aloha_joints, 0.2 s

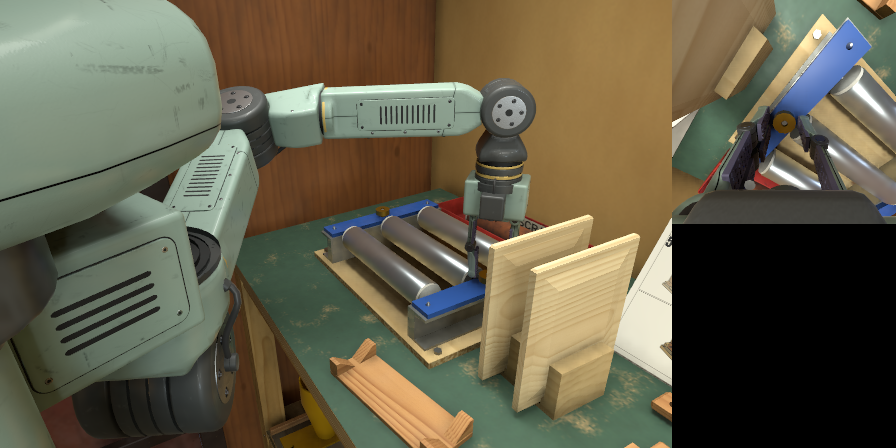R joints -45 110 86 100 69 91 -74, 717 -66 92, 0 0 -100, -31 95 0, 36. Torso joints 611. Base. Camera 104 -343 477, 65 64 -42, 68 -73 -6
[-0.786, 1.920, 1.496, 1.750, 1.212, 1.581, -1.297, 0.30, 0.611, 0.000, 0.000, 0.000]

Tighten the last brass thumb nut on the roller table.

[-0.786, 1.919, 1.495, 1.750, 1.212, 1.581, -1.294, 0.00, 0.611, 0.000, 0.000, 0.000]
